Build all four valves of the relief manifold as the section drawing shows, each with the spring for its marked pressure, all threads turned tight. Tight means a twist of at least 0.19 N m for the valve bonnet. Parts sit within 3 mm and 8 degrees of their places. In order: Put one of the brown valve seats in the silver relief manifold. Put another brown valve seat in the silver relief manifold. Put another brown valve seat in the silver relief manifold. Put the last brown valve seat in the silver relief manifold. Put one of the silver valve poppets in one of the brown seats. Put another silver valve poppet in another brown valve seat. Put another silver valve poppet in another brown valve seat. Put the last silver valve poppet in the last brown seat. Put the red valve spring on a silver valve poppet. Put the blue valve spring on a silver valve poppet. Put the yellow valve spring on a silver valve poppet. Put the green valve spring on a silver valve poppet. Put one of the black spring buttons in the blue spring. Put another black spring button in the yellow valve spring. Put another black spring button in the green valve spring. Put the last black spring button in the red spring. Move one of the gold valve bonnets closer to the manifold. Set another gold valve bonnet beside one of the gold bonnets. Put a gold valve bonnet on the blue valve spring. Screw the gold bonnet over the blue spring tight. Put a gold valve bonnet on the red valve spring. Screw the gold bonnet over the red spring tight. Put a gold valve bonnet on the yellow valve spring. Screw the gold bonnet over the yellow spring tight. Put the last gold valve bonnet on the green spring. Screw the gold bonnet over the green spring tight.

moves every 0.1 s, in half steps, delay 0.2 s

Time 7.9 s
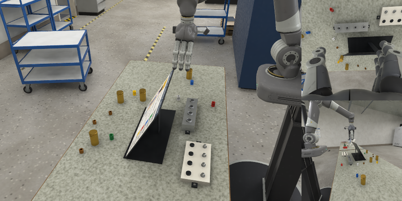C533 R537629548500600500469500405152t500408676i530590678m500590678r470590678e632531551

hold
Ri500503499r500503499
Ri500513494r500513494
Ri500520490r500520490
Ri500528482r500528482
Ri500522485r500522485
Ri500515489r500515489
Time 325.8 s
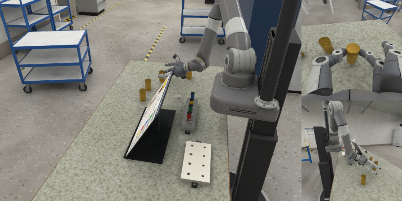C533 R515695639422545542547500588033t500474675i530595676m500530678r470594677e594568607

R501522498506500506500
R501518498505500503500
R501512498
R502508501
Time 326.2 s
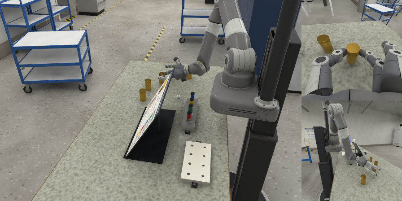C533 R515699639420541544547498588033t500474675i530595676m500530678r470594677e595575611

R502506501
R501504498
hold
hold
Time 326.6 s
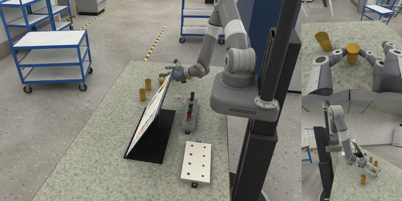C533 R515702639420540544547498588033t500474675i530595676m500530678r470594677e595578613

hold
R500500500t500507498m500488497
Rt500499500m500499500
Rt500498500m500501500
Rt500497500m500502500
Rt500497500m500503500
Rt500490500i500508496m500507500r500509496
Ri500517491m500507500r500517491
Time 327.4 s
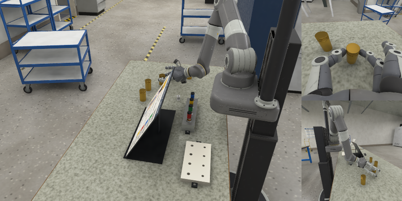C533 R515702639420540544547498588038t500471675i530595676m500532678r470594677e595578613

Ri500517490m500503500r500517491
Ri500515490r500516489
Rr500513490
R500492500i500508494r500510492
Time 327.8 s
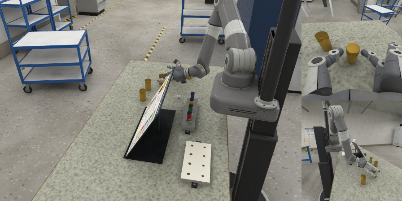C533 R515702639420540544547498588053t500462675i530611668m500538678r470611668e595578613

R500478500i500508494r500509493
R500462500
R498450499i500505496
R498452499496498495500i500505495
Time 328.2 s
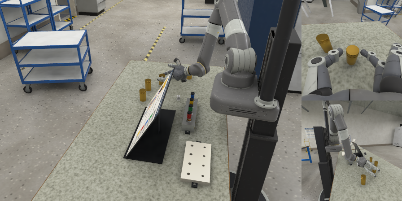C533 R515699639420540544547498588053t500461675i530616664m500537678r470622659e595576612

R498466499492498486500i500505495
R497478501488500477500i500505496
R497482501482500471500
R497482501482500468500
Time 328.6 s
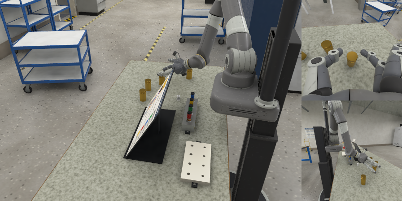C533 R515690639423548542547498588053t500461675i530619662m500537678r470625657e594563603

R497482501483500467500
R497484501483500467500
R497486501482500468500
R497488501483500469500
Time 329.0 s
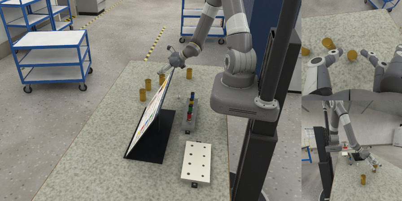C533 R514687639435567535547499588053t500461675i530625657m500537678r470625657e589550589

R500488504486500473500
R499490506488500477500
R500488507488502477500
R496488502484502472500
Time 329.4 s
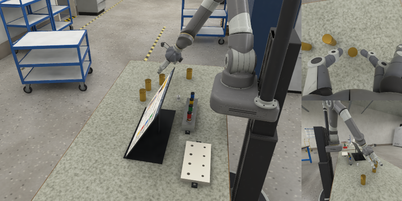C533 R514684639454585526547499588053t500461675i530625657m500537678r470625657e595547587

R494488499481500470500
R496488500481500470500
R496488500482500468500
R494488499480498467500
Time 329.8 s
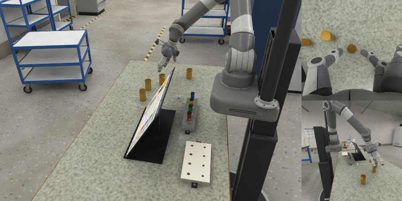C533 R514681640473595516547499588053t500461675i530625657m500537678r470625657e603553594

R494490499481500470500e451526524
R496492500486500476500e457522519
R498496499491500483500
hold
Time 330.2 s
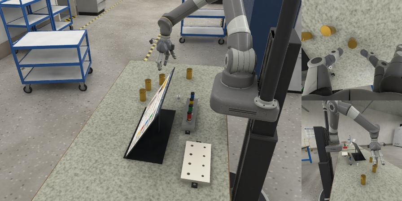C533 R514679640494600503547500588053t500461675i530625657m500537678r470625657e594558599

hold
hold
hold
R498508503500492500500
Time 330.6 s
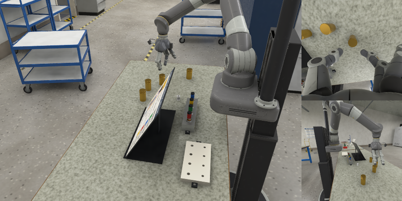C533 R514678639500600500547500588053t500461675i530625657m500537678r470625657e590560600

R497518505500484500500
R499524506500478500500
R499522506501474498500
R498520503500476500500
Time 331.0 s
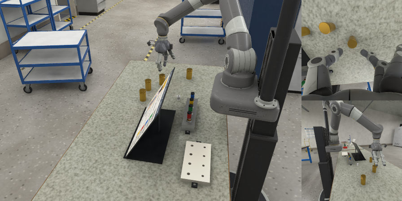C533 R513681640500600500540500592053t500461675i530625657m500537678r470625657e589561601

R499516502500484500500
R502510501500492500500
R500506500500496500500
hold
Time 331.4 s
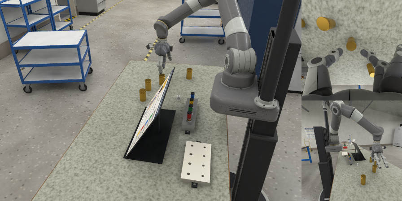C533 R513685641500600500525500597053t500461675i530625657m500537678r470625657e589564604

hold
hold
R501508498
R499520497
R499530497e497518512
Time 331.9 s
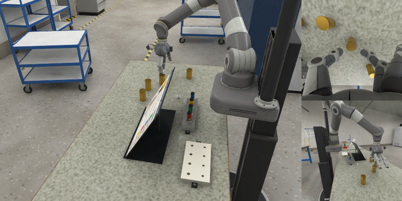C533 R513686641500600500524500597053t500461675i530625657m500537678r470625657e589565604

R501534498e498520515
R501534498
R500530500
R500524500
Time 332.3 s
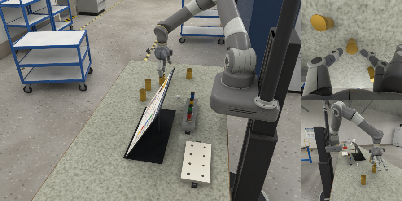C533 R513693641500600500524500597053t500461675i530625657m500537678r470625657e588568606

R500516500
R500508500
R500504500
hold
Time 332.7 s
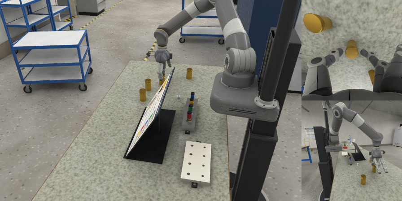C533 R513697641500600500524500597053t500461675i530625657m500537678r470625657e587571608

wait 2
Rt500504501m500495500
hold
Rt500504500m500495500
Rt500505500m500495500
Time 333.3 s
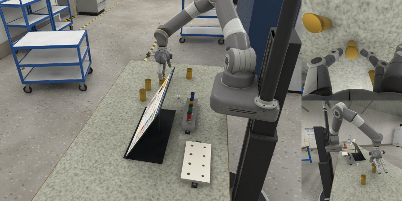C533 R513698641500600500524500597052t500462676i530625657m500537678r470625657e586571608

Rt500506500m500495500
Rm500495500
Rt500505500m500495500
Rt500503499i500499500m500496499
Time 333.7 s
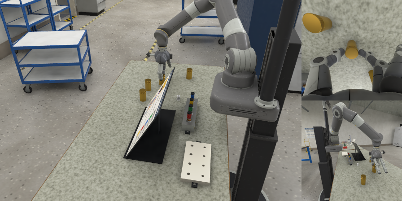C533 R513698641500600500524500597042t500466676i530625657m500531678r470625657e586571608

Rt500508497i500495504m500488496r500497502
Rt500513496i500493506m500480493r500493506
Rt500515495i500492506m500478492r500492507
Ri500492506m500478492r500492506
Ri500492506r500492506
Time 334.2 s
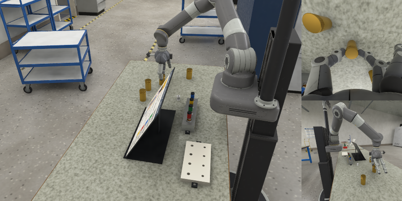C533 R513698641500600500524500597034t500470676i530620661m500528678r470620661e586571608

Ri500492505r500492506
Ri500492505r500492505
R500494500i500492505r500492505
R500490500i500492505r500496502
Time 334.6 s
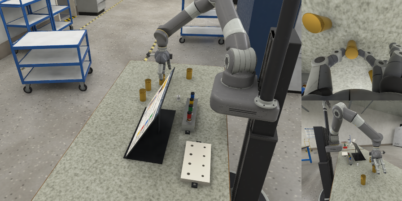C533 R513698641500600500524500597034t500470676i530612667m500527678r470612667e586571608

R500484500i500492505r500495503
R500478500i500491504r500495503
R498476499
R499476497i500495502
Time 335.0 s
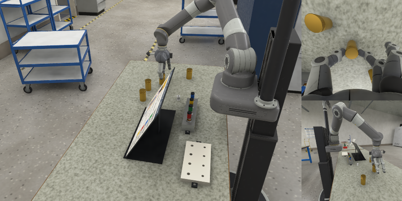C533 R513696641500600500524500597034t500470676i530601673m500527678r470604672e587570608

R501480498
R500486500
hold
hold
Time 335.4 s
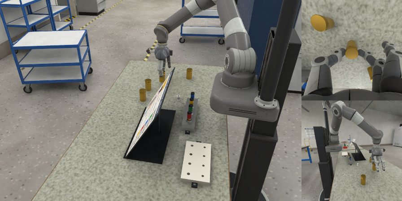C533 R513691641500600500524500597034t500470676i530595676m500527678r470601674e588567606

hold
hold
R508488491500496500500
R516478481500490500500e520484489
R522466474500480500500
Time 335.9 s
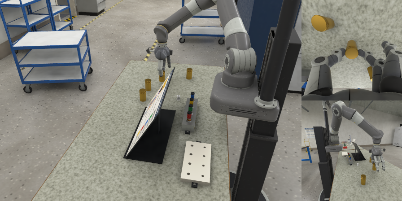C533 R513691641500600500524500597034t500470676i530595676m500527678r470601674e587567606

R526460467500470500500
R528460465500466500500
R526462467500464500500
R524464470498464499500
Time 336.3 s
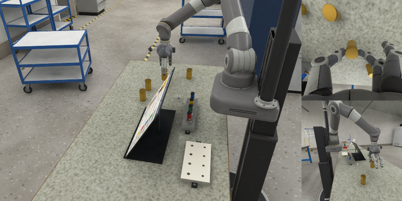C533 R517685635500600500509500600034t500470676i530595676m500527678r470601674e593562602

R523466472498464499500e530482481
R521468473498464499500
R522468474498464499500
R522466471498464499500
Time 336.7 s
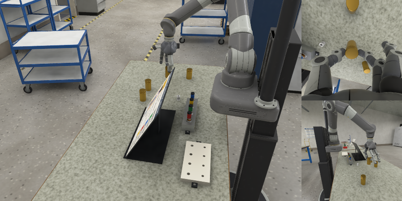C533 R523677629500600501481499598034t500470676i530595676m500527678r470601674e600555596

R522466471498464499500
R524466470498466499500e532480473
R525464469500466500500e534480469
R525462469500468500500
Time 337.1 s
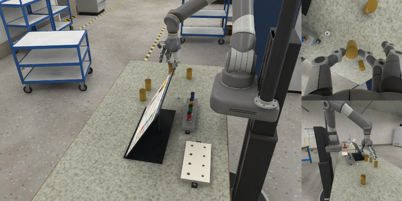C533 R528670622500600500454500589034t500470676i530595676m500527678r470601674e606550589

R524464470498472499500
R519474476498482499500
R514484485498490499500
R507488492
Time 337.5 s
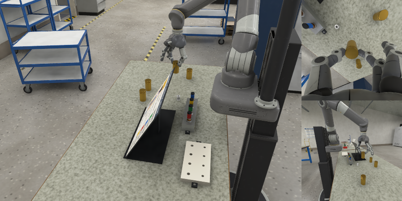C533 R533663616500600501436499577034t500470676i530595676m500527678r470601674e613545581

R503492495
hold
hold
hold
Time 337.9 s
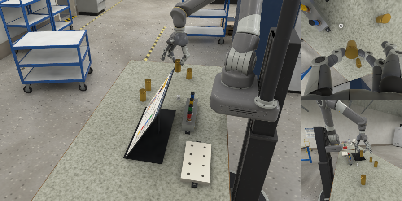C533 R536660613500600500430500572034t500470676i530595676m500527678r470601674e615544578

R500496500 B497500504
B488500516
B475499533
R505496496 B463498549
